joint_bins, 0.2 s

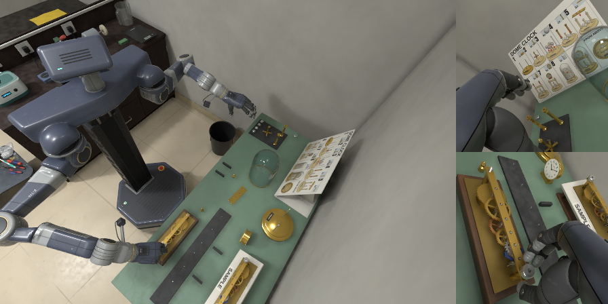R joints 69 89 -101 91 107 -45 -31, 505 -276 89, 0 0 -100, 71 70 0, 27, tips 15 26 124, 23 68 125, 7 68 125, -10 40 62, -21 39 57. L joints 100 80 -71 125 52 -66 37, 439 418 258, 35 20 -91, -89 -21 -39, 96, tips 15 12 123, 21 -106 124, 4 -106 125, -13 -107 122, -28 -104 102. Torso joints 535. Base. Camera 780 -259 1108, -27 46 -85, 81 59 7

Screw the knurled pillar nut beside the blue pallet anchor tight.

128 128 128 128 128 128 127 72 128 128 128 128 128 128 128 128 128 128 128 130 128 127 129 128 128 128 128 128 128 128 255 128 128 128 128 128 128 128 128 128 128 128 128 128 128 128 128 128 128 128
